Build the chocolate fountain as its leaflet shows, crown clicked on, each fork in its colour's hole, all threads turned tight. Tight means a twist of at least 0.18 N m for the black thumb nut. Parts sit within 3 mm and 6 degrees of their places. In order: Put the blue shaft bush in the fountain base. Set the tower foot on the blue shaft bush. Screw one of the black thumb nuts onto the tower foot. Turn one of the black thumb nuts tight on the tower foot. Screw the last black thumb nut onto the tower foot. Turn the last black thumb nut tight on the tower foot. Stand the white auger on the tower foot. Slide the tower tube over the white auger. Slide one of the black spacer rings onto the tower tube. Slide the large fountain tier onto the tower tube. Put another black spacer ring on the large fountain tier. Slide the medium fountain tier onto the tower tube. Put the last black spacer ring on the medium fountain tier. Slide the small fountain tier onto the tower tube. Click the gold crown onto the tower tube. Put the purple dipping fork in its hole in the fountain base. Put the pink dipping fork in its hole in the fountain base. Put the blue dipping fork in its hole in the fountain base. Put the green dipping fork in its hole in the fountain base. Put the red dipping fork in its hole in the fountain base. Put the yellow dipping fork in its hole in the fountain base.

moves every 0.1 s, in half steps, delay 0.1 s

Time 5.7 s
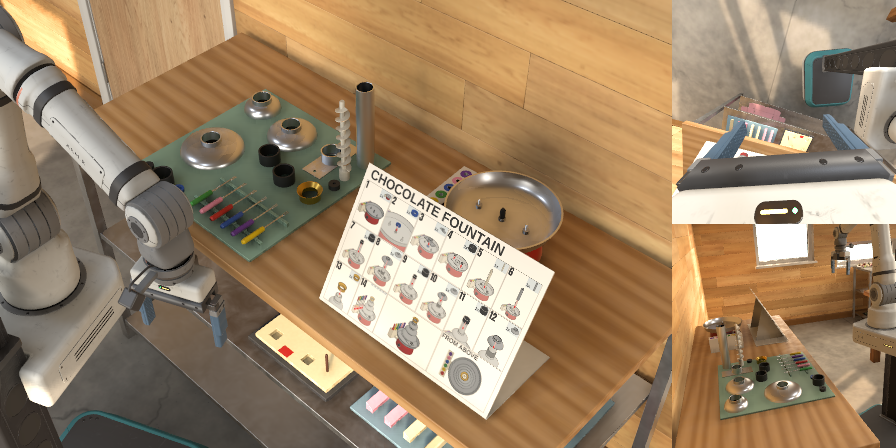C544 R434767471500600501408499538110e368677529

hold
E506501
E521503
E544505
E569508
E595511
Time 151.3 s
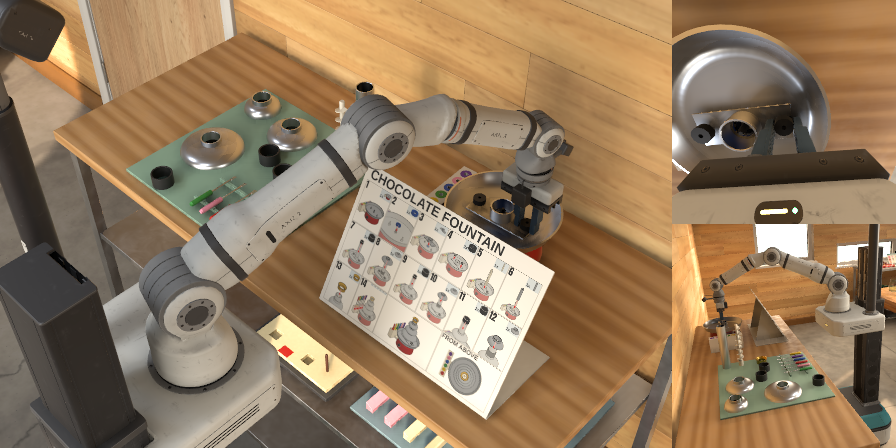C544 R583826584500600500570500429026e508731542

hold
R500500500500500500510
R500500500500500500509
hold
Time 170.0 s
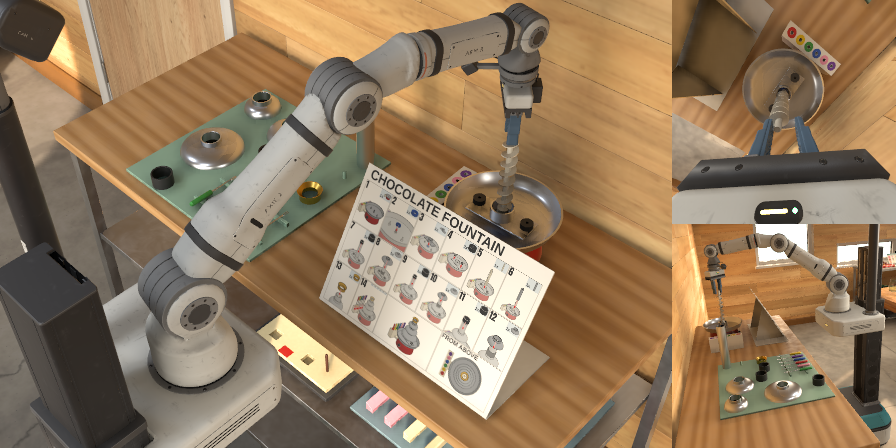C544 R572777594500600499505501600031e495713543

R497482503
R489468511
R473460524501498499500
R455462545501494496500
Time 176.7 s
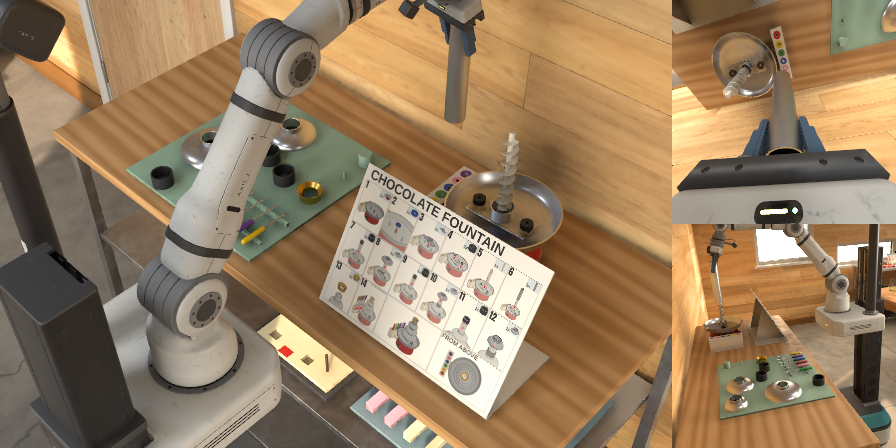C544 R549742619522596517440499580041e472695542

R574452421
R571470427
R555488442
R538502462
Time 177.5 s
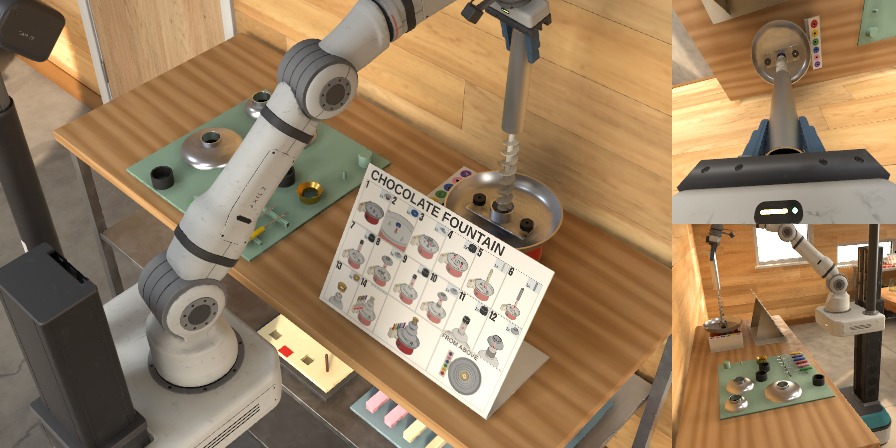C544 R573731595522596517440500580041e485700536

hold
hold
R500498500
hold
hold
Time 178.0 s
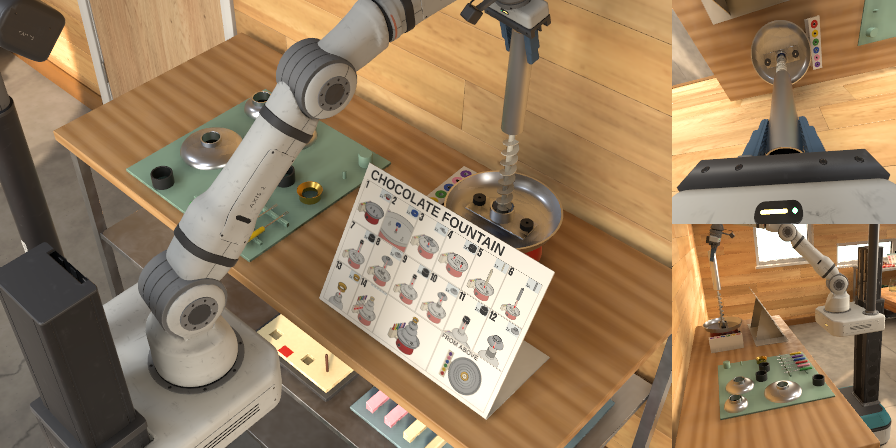C544 R573731595522596517440500580041e485700536

R499500499
R499504499
R499506499
R500506497
R499506496
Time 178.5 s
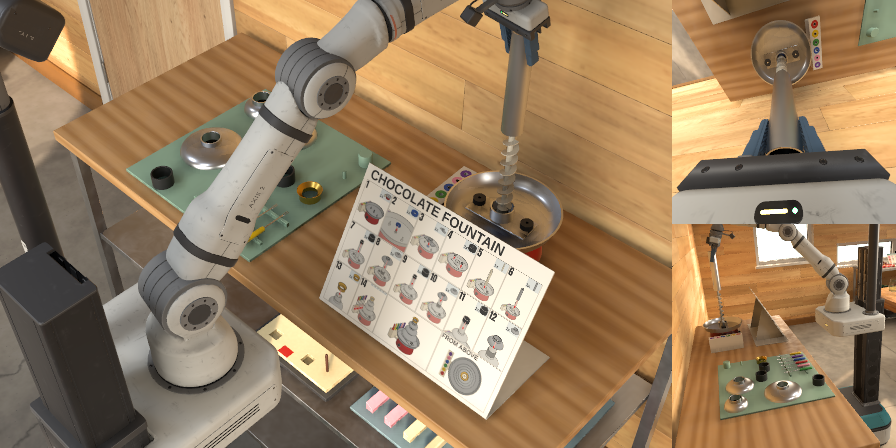C544 R573732595522596517440500580041e485700535

R499508496
R497508497
R499508499501500499500
R499508499
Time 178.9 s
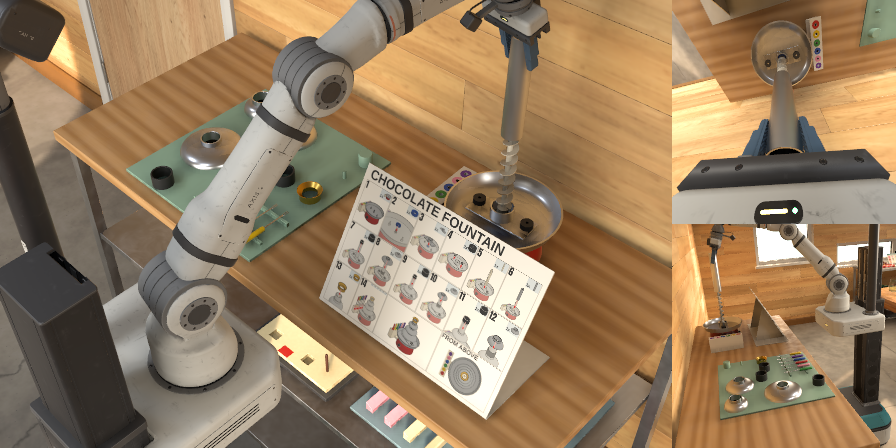C544 R573734594522596517440500580041e484698534

R500508497
R499510499
R496508499
R494506500
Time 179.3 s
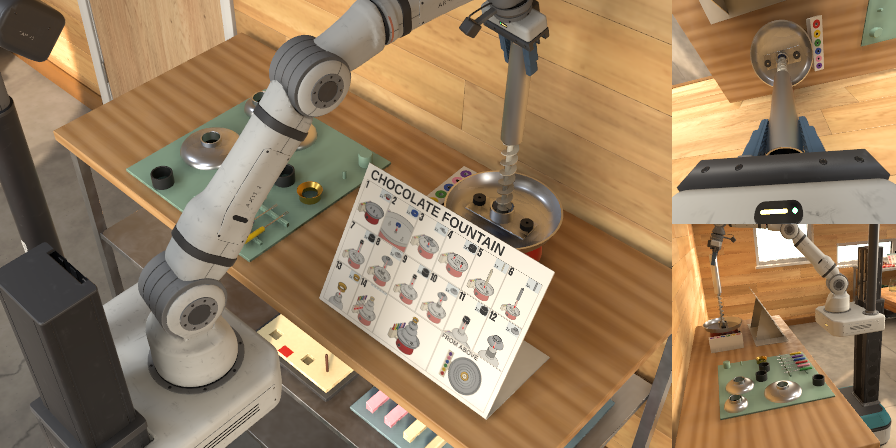C544 R573737594523596517440500580041e483697534

R496506501
R499508504
R500508506
R501508504
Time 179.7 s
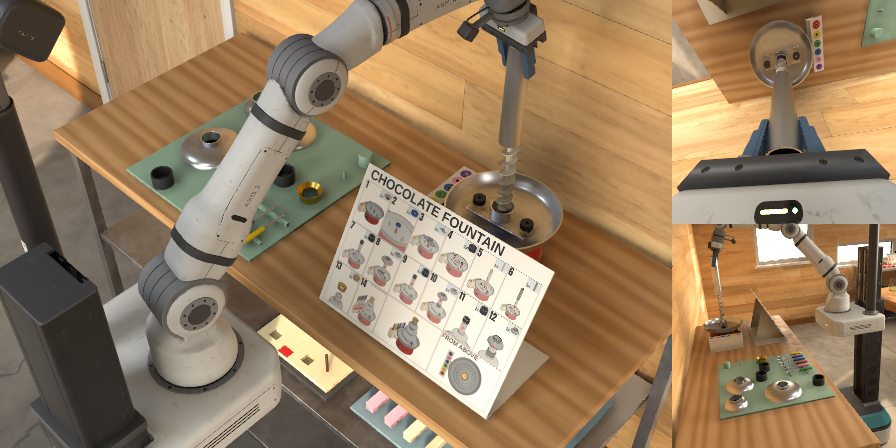C544 R572739594523596517440500580041e482697533

R501506501
R503506500
R503508497
R501508496
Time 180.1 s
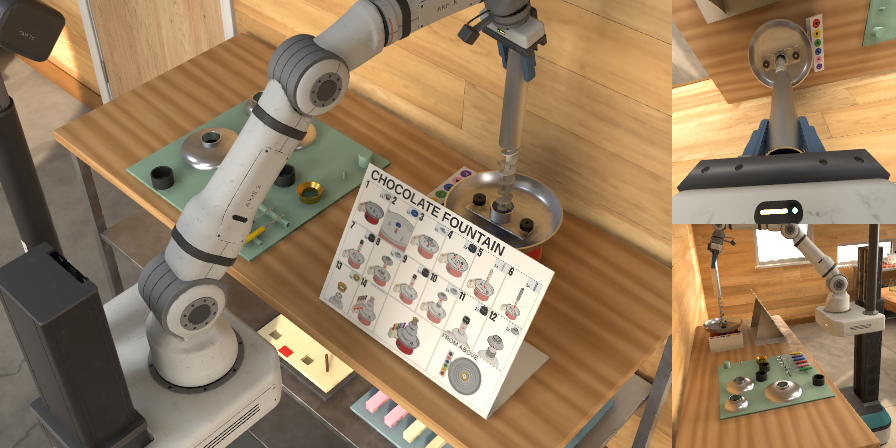C544 R573741595523596517440500580041e482697534

R499506496
R497506497
R497506500
R497504500
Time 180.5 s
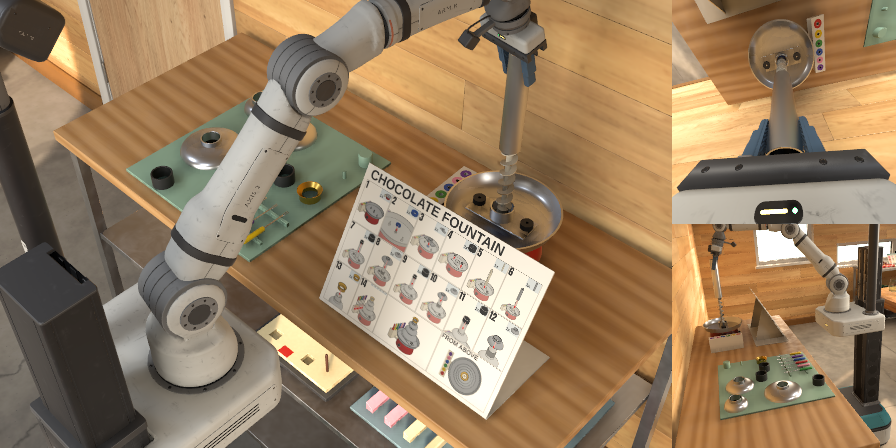C544 R573743594523596517440500580041e482697533

hold
hold
hold
R500508500
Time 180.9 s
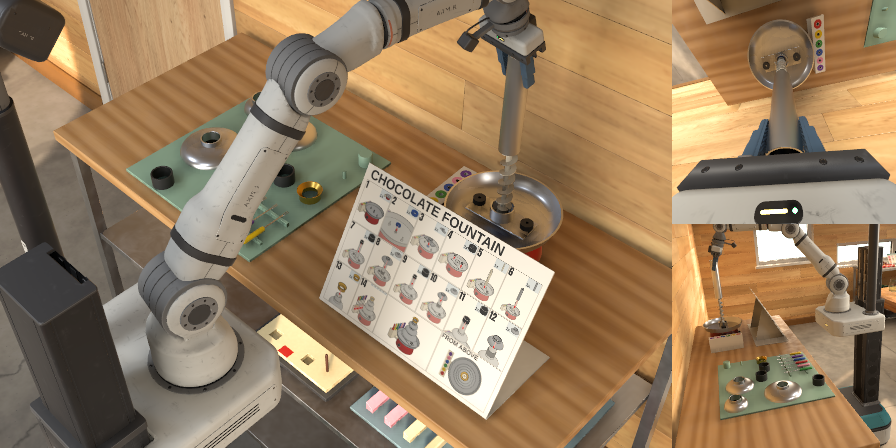C544 R572744594523596517440500580041e482697533

R500520500
R500538500
R499554499
R499562499
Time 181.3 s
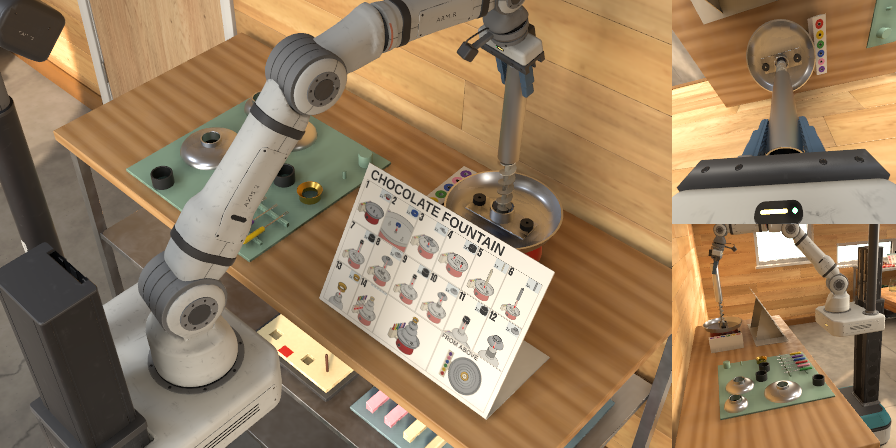C544 R572750594523596517440500580041e481696533

R500564500
R500566500
R499564499
R499556499
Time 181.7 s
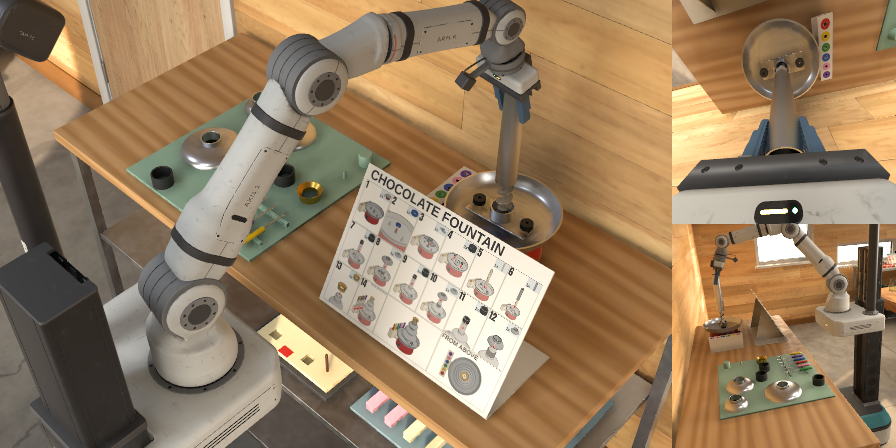C544 R572765594523596517440500580041e482697533

R499544499
R500528500
R500512500
hold
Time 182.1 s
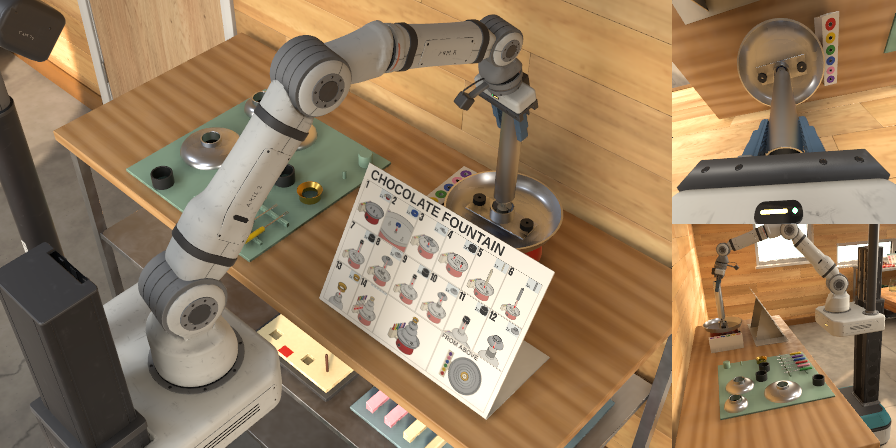C544 R572774594523596517440500580041e483698534

hold
R499498499
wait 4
R500500500
R500502500
R500504500
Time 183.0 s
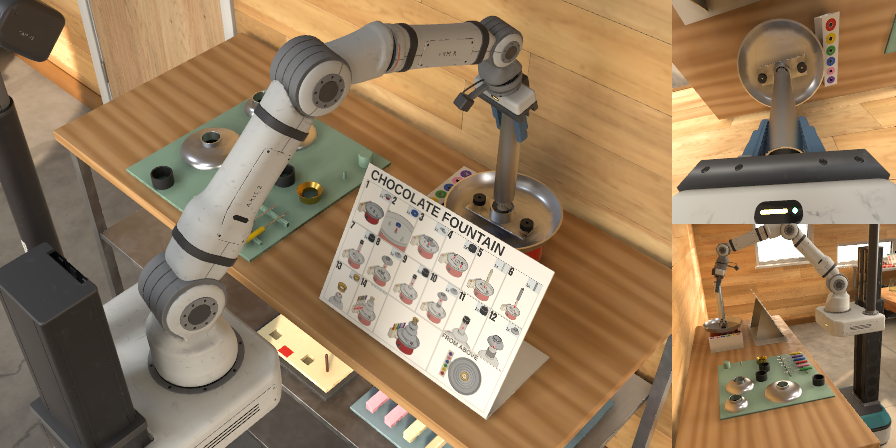C544 R572774594523596517440500580041e483698534

R499506499
R499508499
R501508499
R501508499
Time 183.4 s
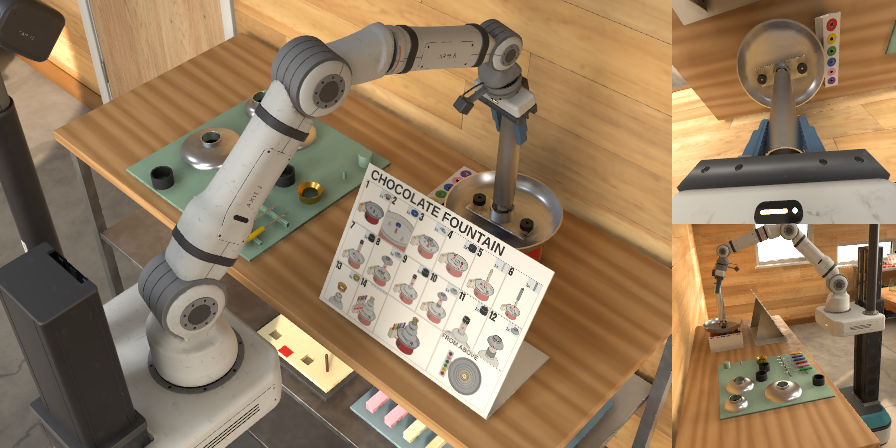C544 R572776594523596517440500580041e483698534

R499508499
R499508499
R499508499
R500508500
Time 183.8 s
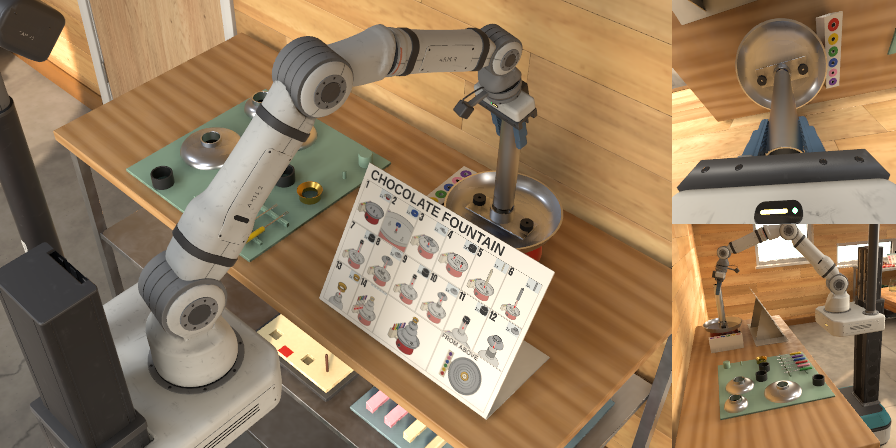C544 R572778594523596517440500580041e484699535

R500506500
R500504500
R499504499
R499506499
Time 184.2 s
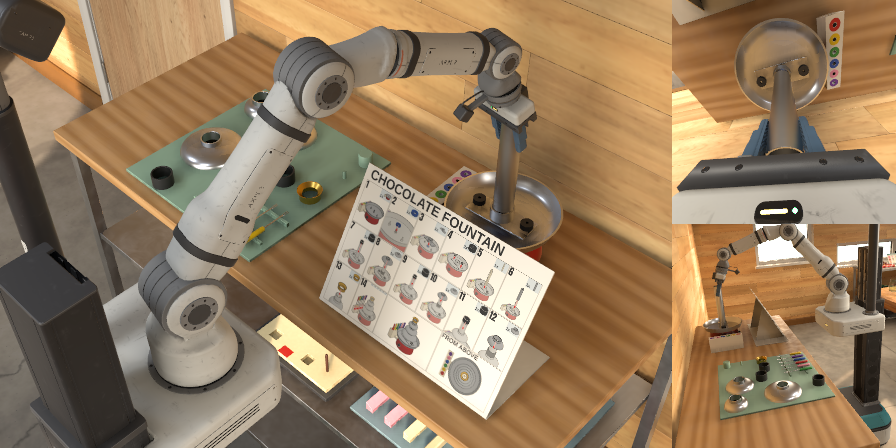C544 R573780594523596517440500580041e484699535

R500506500
R500508500
R500508500
R499508499
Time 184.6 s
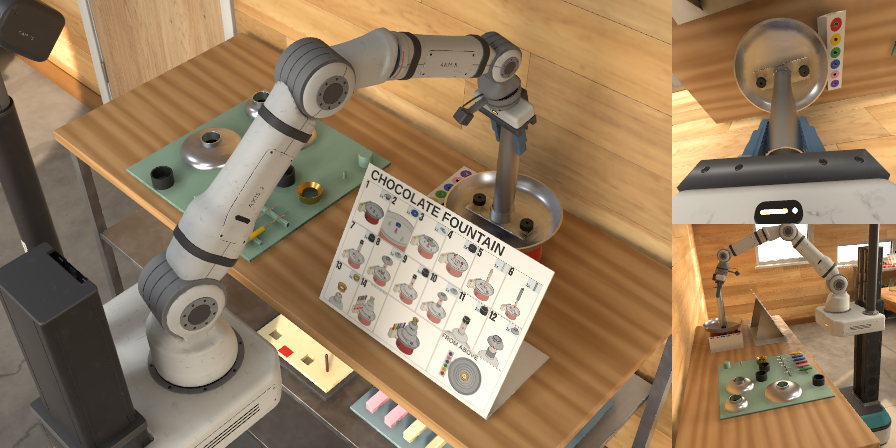C544 R573782594523596517440500580041e484699535

R499508499
R499508499
R500508500
R500508500
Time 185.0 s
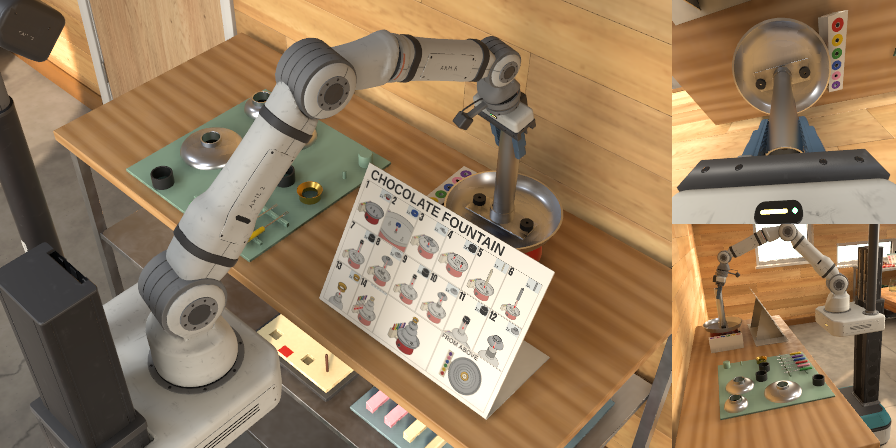C544 R573784594523596517440500580041e485700535

R500510500
R499508499
R499504499
R500502500
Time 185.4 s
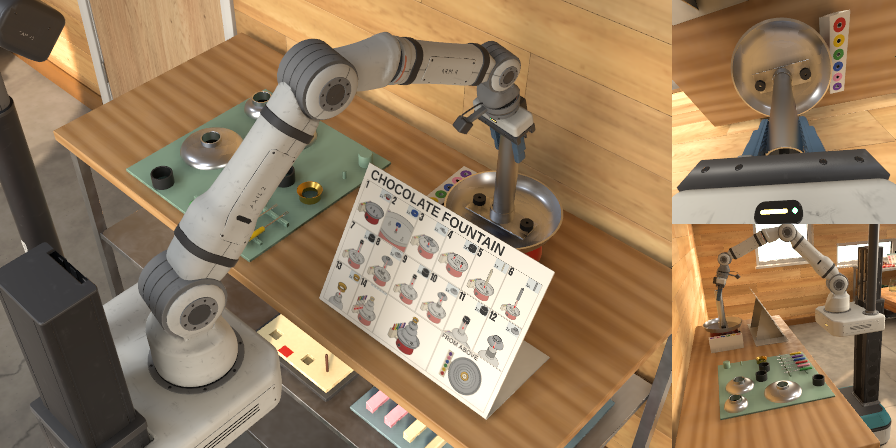C544 R573786594523596517440500580041e485700536

hold
hold
R500502500500498500512
hold
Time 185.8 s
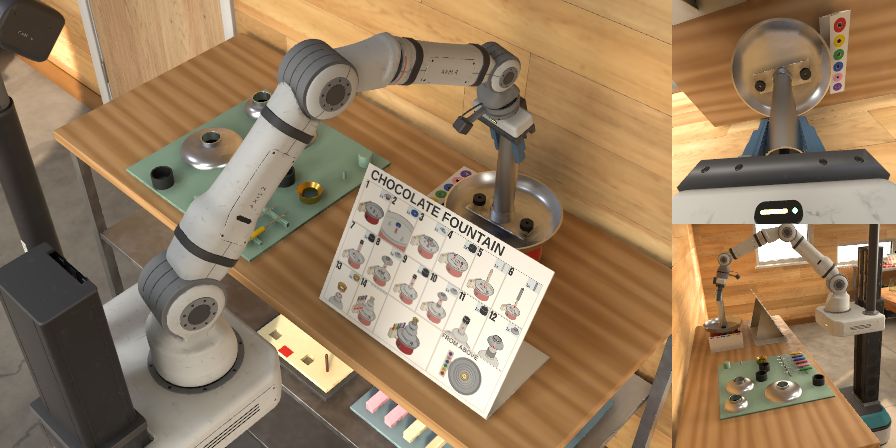C544 R573787594523596517440500580041e485700536

hold
hold
hold
hold
hold
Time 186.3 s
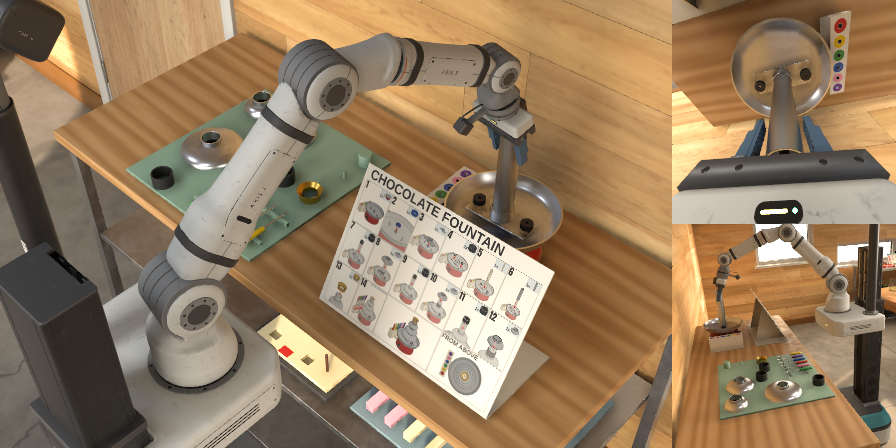C544 R573787594522596517439500580053e486701536

hold
hold
R499490499
R499478499
R500458500
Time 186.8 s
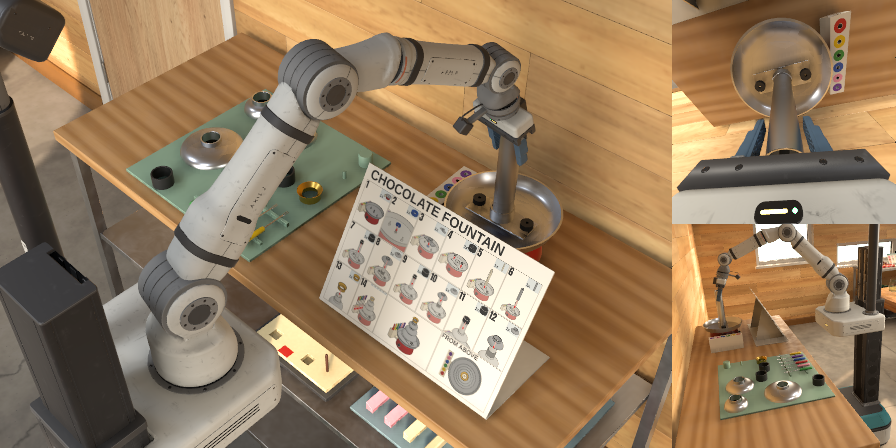C544 R573786594522596517439500580053e485700536

R497442500
R480432503
R460432508
R431448515499498501500
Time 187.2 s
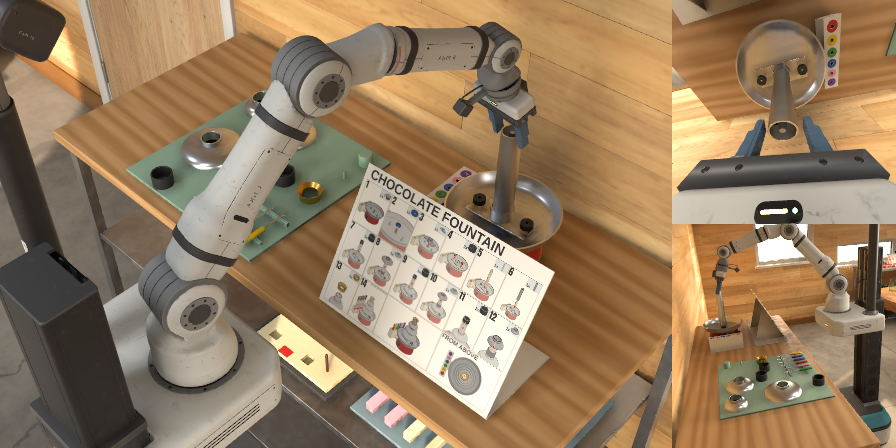C544 R571775594522596518439500580053e482697534

R407468522497492503500
R388492529493480507500
R377510532489468511500
R375526534483458514500
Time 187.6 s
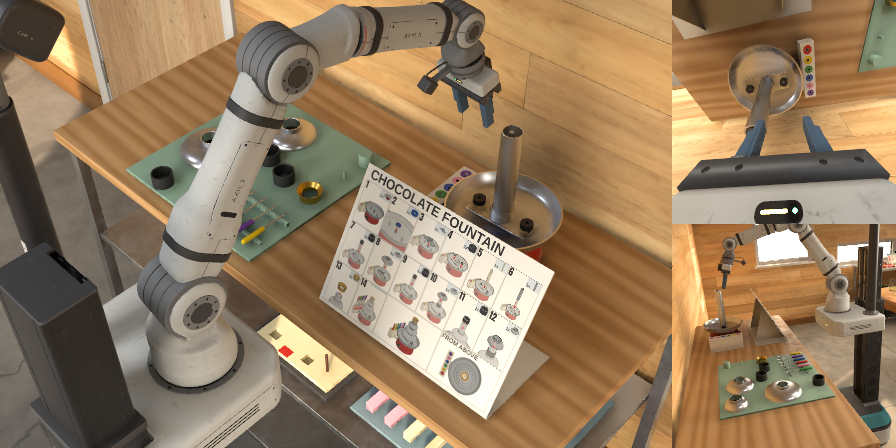C544 R552767599519597517434500575053e470689532

R375534534479450515511
R380540535476446515500
R380544535475444514500
R381544534473446513500
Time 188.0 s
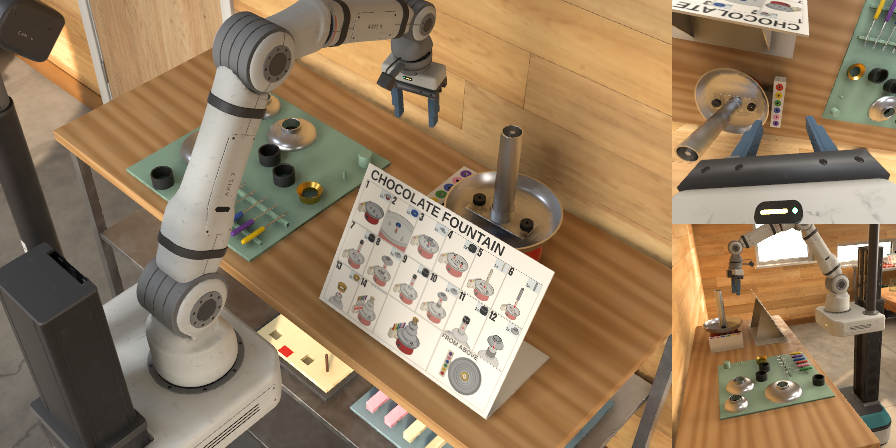C544 R525774606505600506412502547064e462688536

R383544532473446510500
R385544532472446506500
R388544532472446503500
R390544534472446500500
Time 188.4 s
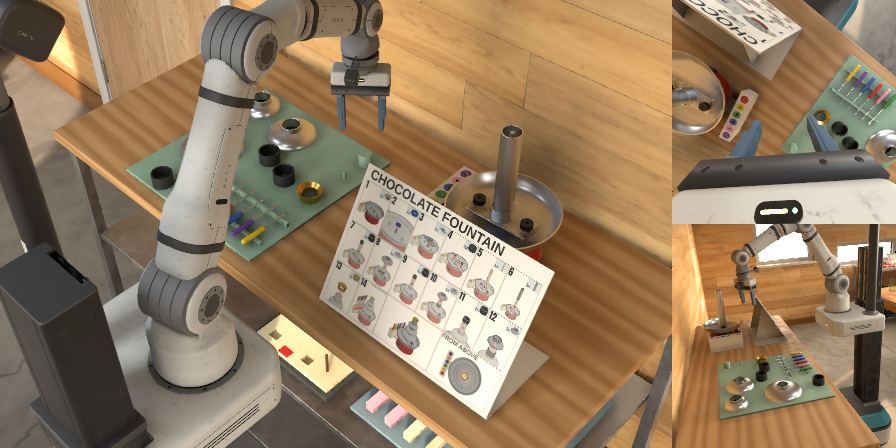C544 R499784613500599485400501506064e456690546

R390544534473446496500
R390544534475446494500
R391542535475446491500
R394542538476446487500
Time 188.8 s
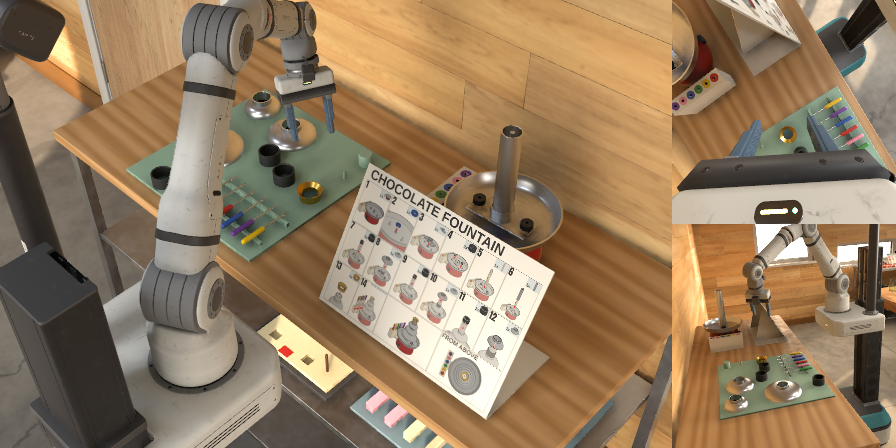C544 R475793620513594468406501465064e445696559

R394544538477446486500
R394542538479446484500
R395542539482446482500
R395542542483446477500
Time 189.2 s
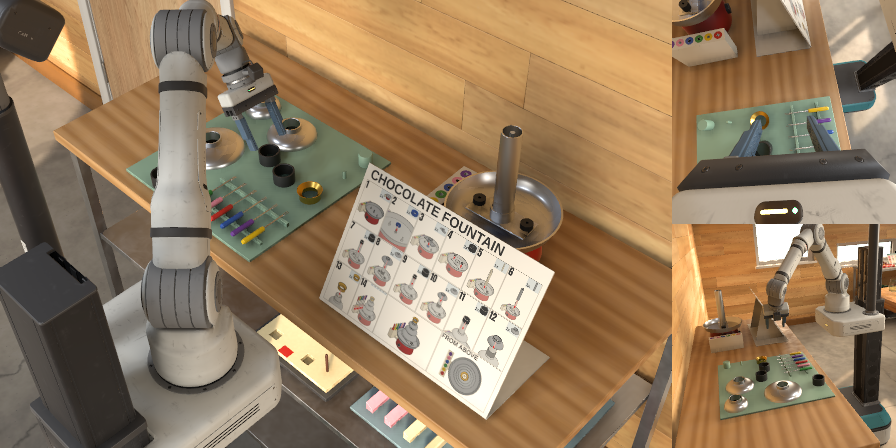C544 R451803628538584462429501430064e429705571

R394542544485448479500
R394542544489454480500
R395544542492460483500
R392546542496472487500
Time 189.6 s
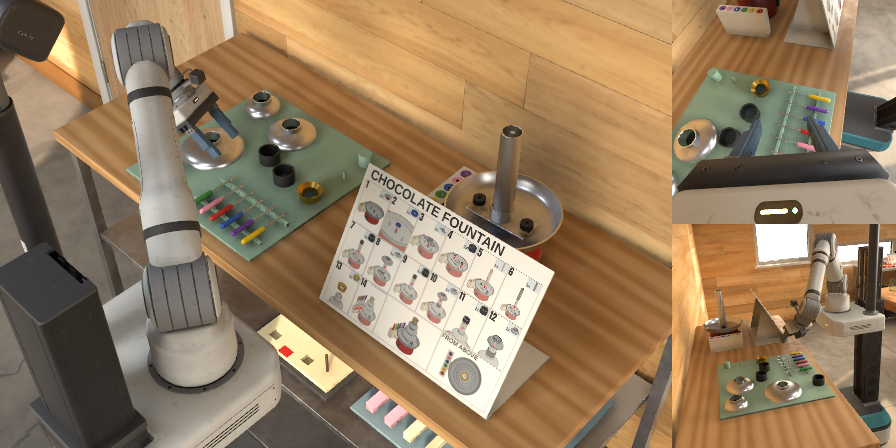C544 R428812637564572473461500408064e409717578

R391548541499484493500
R394552538
R401556534500498500500
R419554527
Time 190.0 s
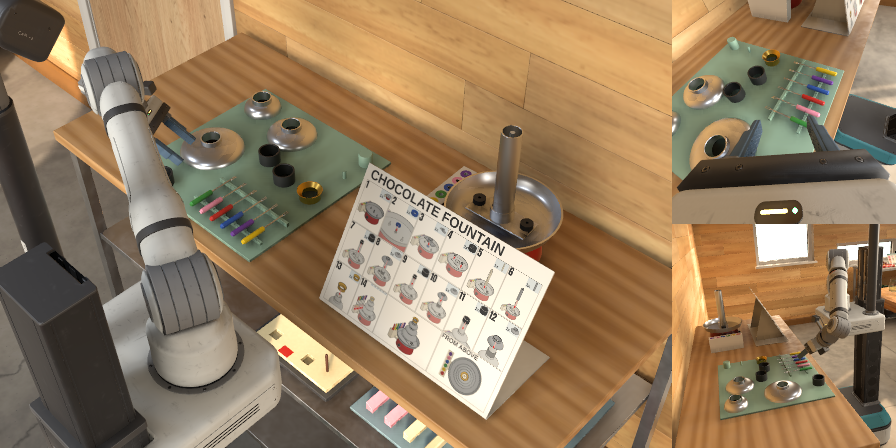C544 R404823646572567481475500403064e393735583

R441546520
R467532513
R487520507
R496508501
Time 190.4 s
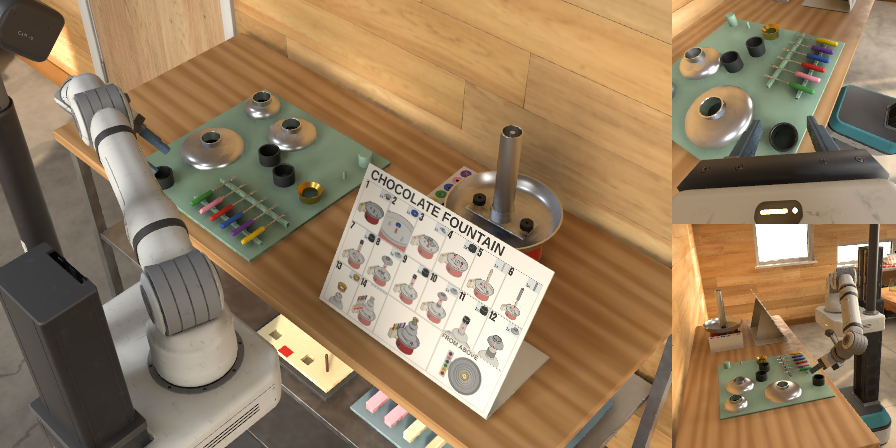C544 R391832650572567481475500403064e385752586

hold
R501500499
hold
hold
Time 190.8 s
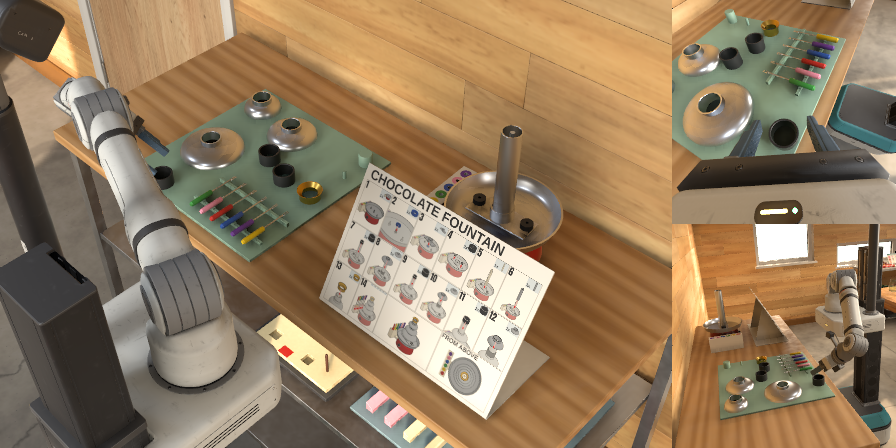C544 R390834650572567482475500403064e385753586

hold
R500504500
R501512501
R504526501
R504536501
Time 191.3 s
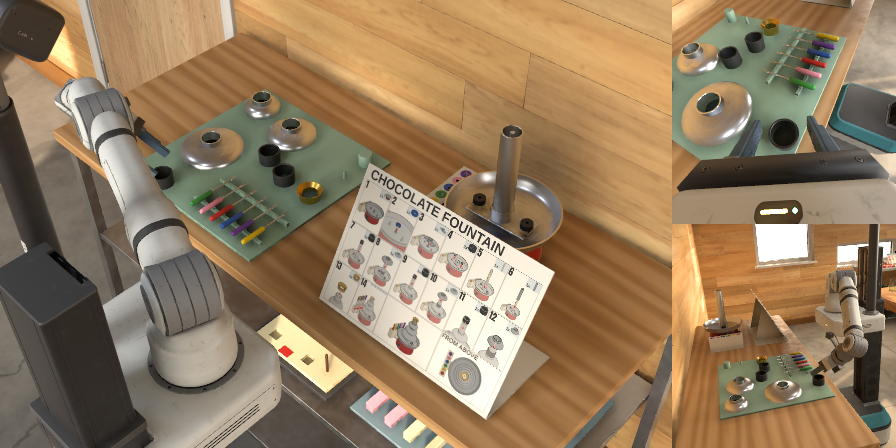C544 R390835650572567482475500403064e385754587

R501540501
R500536500
R500526500
R500514500
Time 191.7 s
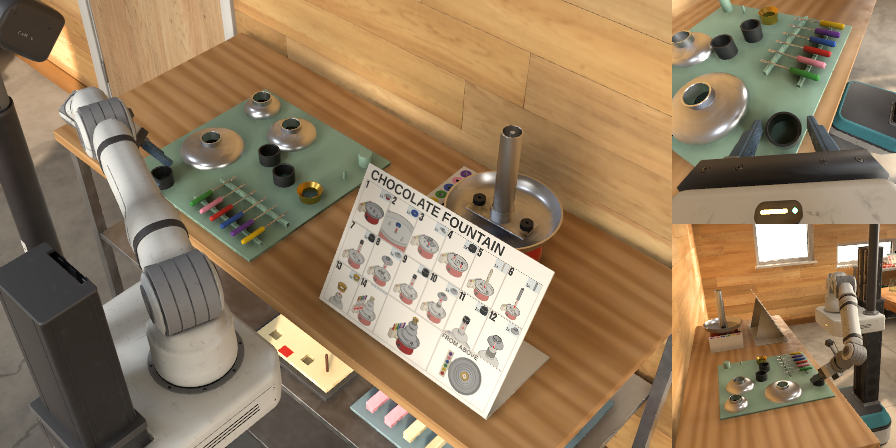C544 R390843650572567481475500403064e385760588

R500506500
hold
R500500500500500500478
hold
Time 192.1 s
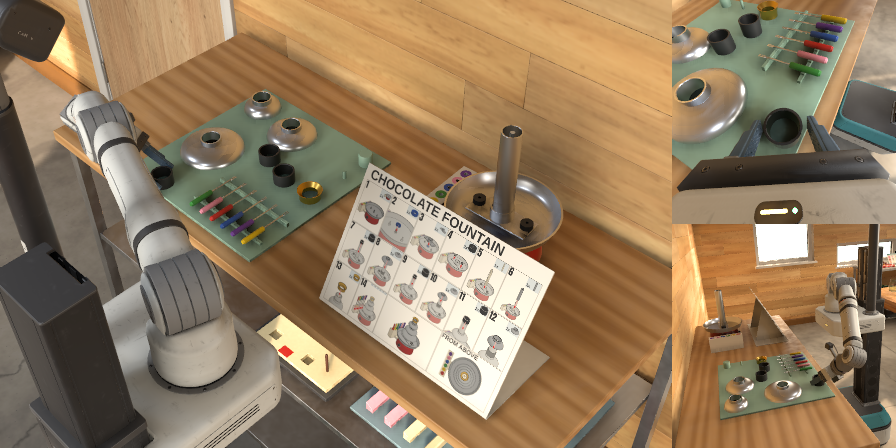C544 R391845651572567481475500403064e384762588

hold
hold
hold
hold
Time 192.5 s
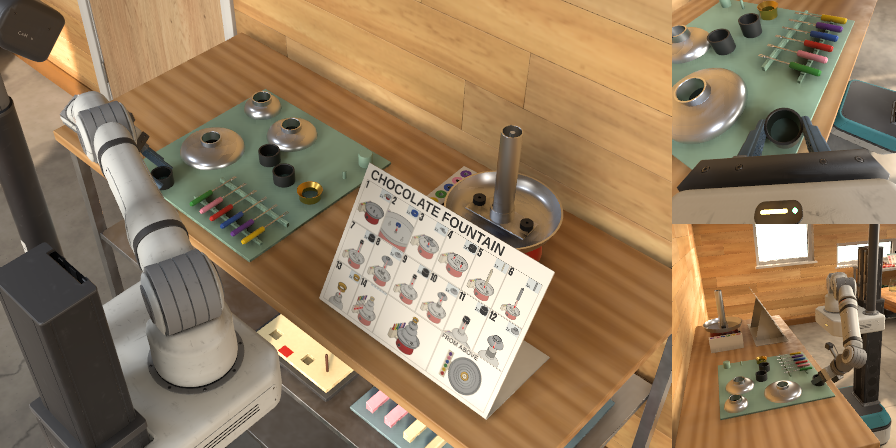C544 R391845651572567481475500403049e385762588

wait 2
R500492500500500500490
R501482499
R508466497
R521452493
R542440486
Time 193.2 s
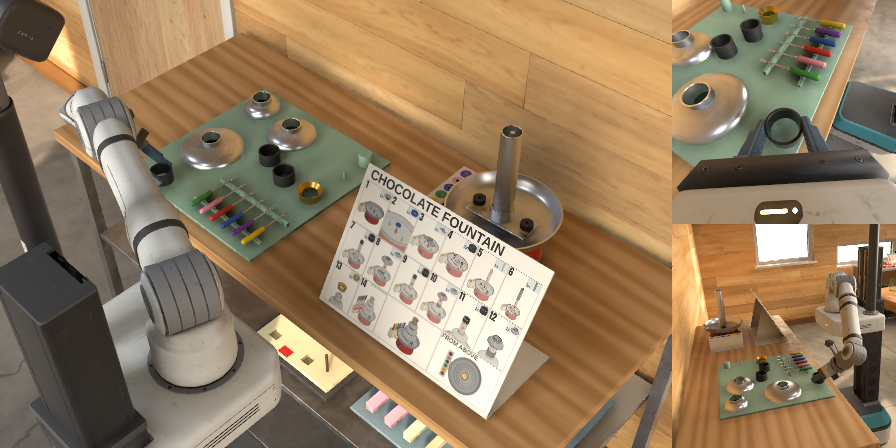C544 R391841650572567482475500403049e385758587

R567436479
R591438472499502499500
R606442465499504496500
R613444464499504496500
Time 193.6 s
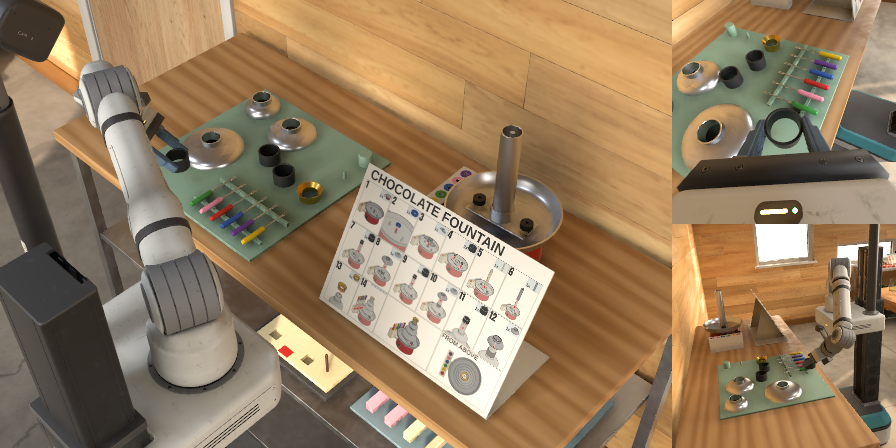C544 R405828646572567481475500403050e393738585

R615446462497504494500
R615448462499504493500
R615450462499504493500
R616450464497504492500
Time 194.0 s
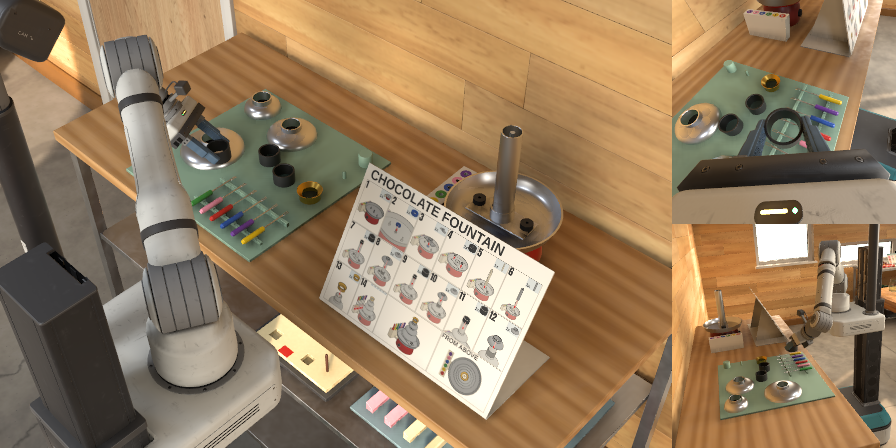C544 R430816638574564479472500404049e406721580

R616450464497504492500
R616450464497504492500
R617450462499504493500
R617450462499504493500
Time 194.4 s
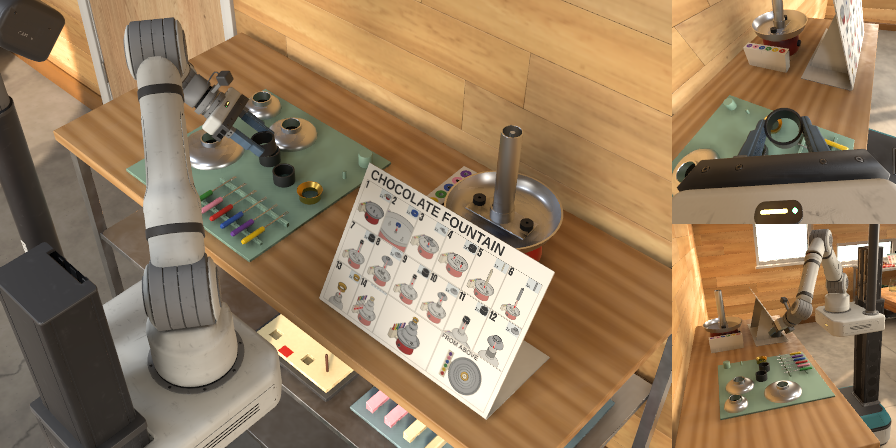C544 R453807631576560476470500405049e419710575

R615450462496504493500
R615450462496504493500
R616450464497504492500
R616450464497504492500
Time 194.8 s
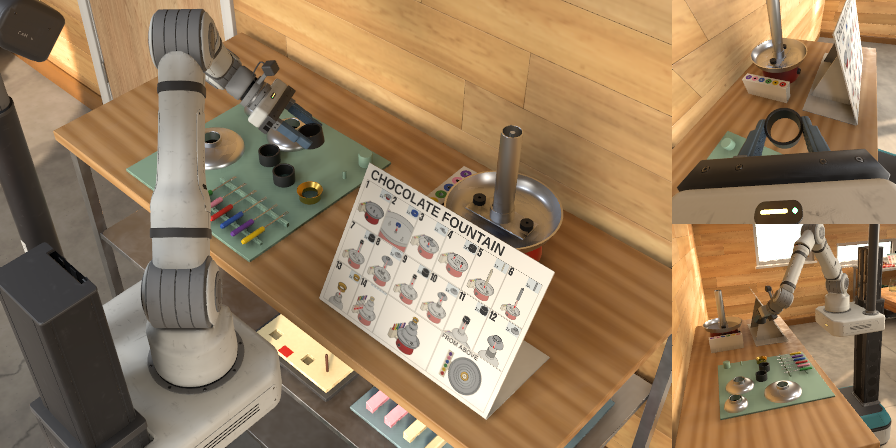C544 R482795622578555472466500406049e432702568

R616450464499504493500
R615452462499504493500
R616450461497504492500
R616450464497504492500
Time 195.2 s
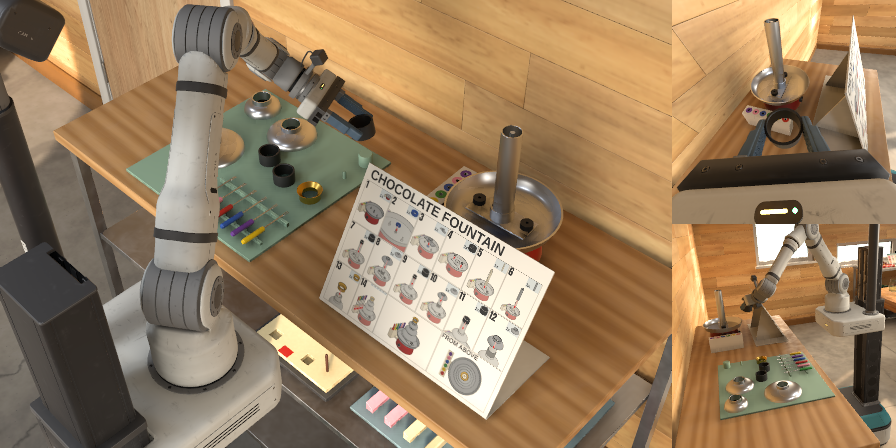C544 R507784614580551468463500407049e443697561

R616452464497502494500
R615454462497502494500
R616454461
R617458462
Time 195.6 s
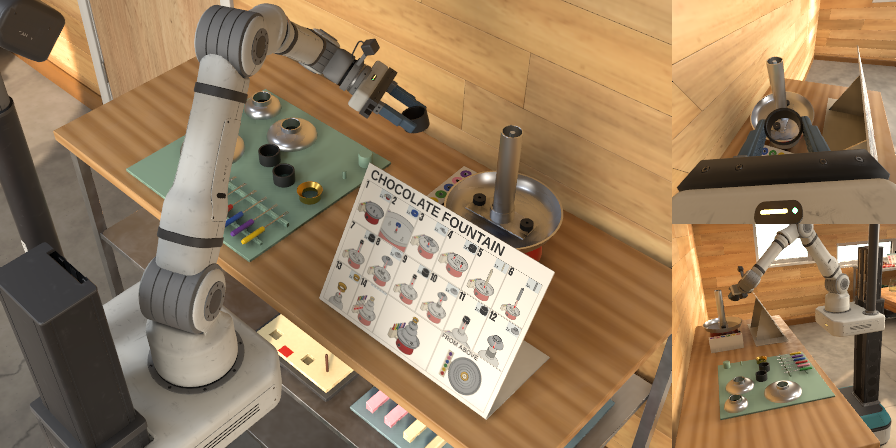C544 R533774606581547465461500408049e454695555

R617462462500500497500
R609472465
R596482469
R572494476
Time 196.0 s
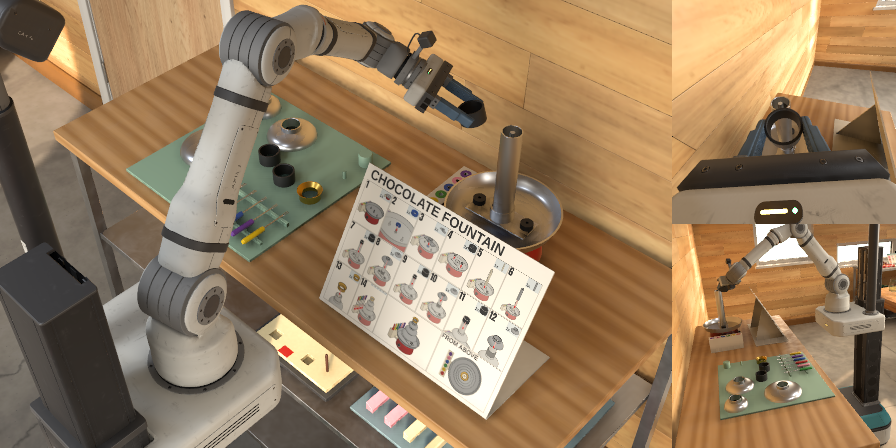C544 R558766598582546465460500408049e464696550

R548502483
R525506492
R508506497
R503504500
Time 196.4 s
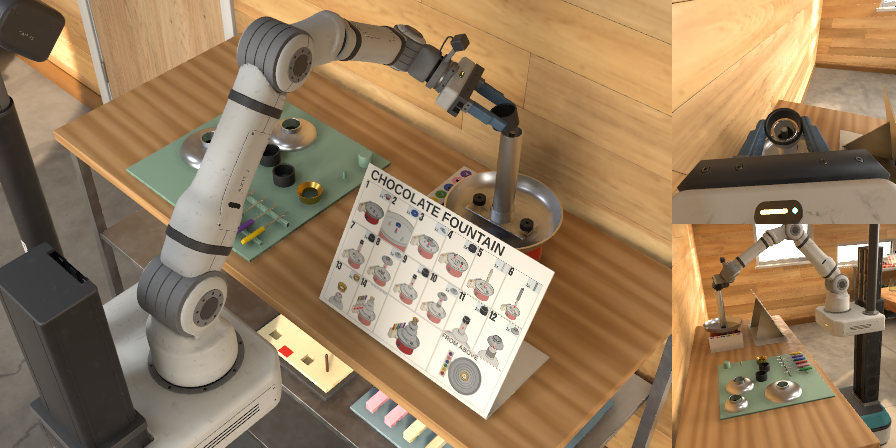C544 R570766594582545465461500408049e470698549

hold
hold
hold
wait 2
R501504499
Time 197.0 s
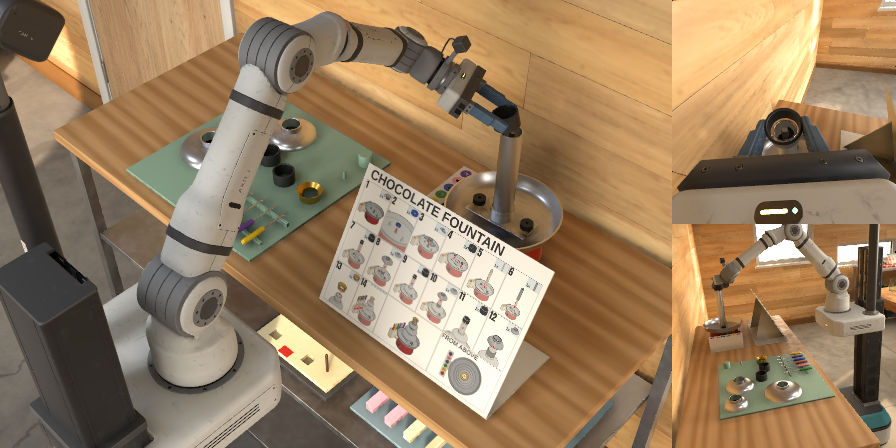C544 R571767594582545465461500408049e470699550

R504508499
R504510499
R504508499
R506504497
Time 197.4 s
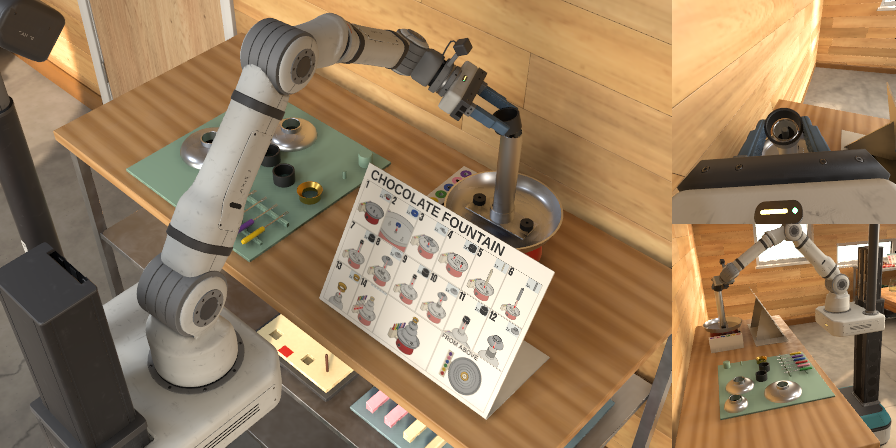C544 R571768594582545465461500408049e471699550

R507502496
R510502496
R510502496501500507500
R507506496507500518500
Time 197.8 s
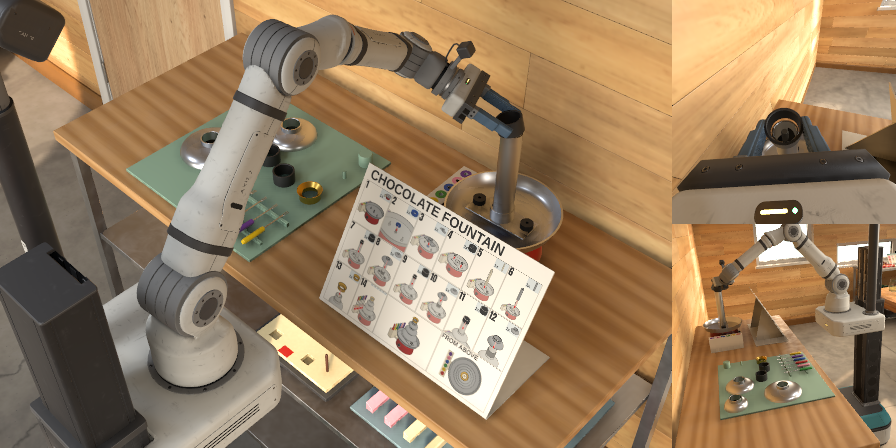C544 R573769593582545465461500408049e472700550

R504508499511500525500
R501510499511500525500
R500512500510500521500
R499510501507500516500
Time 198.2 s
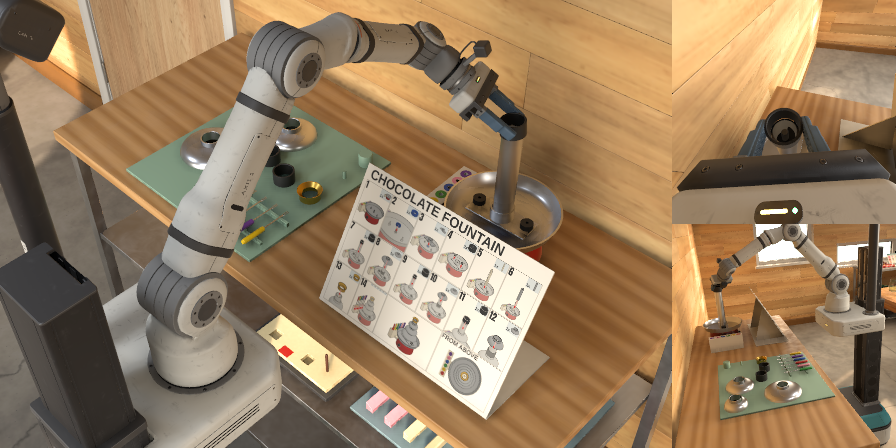C544 R574770593575558468460500408049e473699548

R499508501504500510500
hold
hold
hold
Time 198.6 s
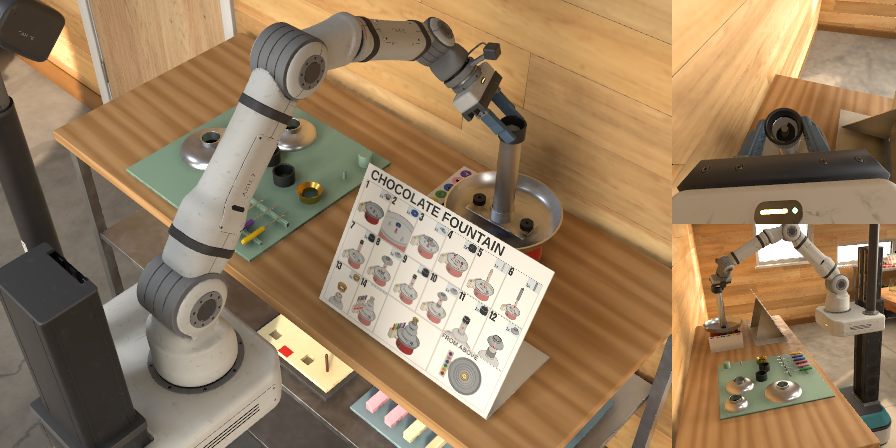C544 R574773593568567470460499408049e475700547

R499512499
R499528499
R500552500
R500572500
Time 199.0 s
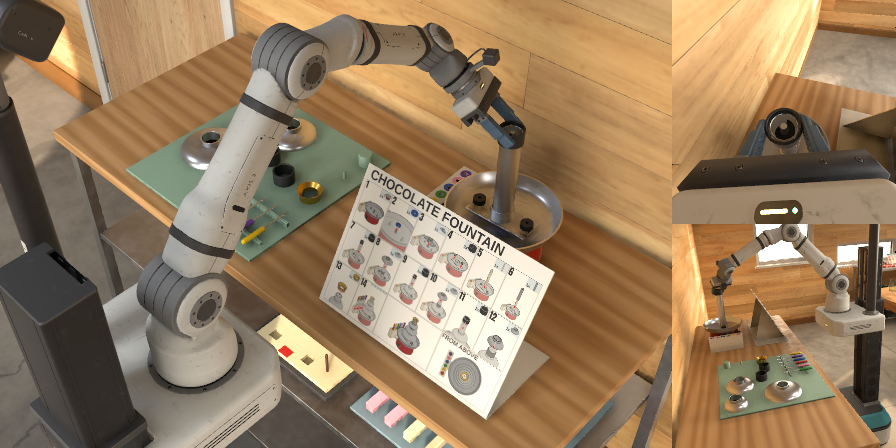C544 R574777593568567470460500408049e475700548

R500584500
R499588499
R497588500
R499588501
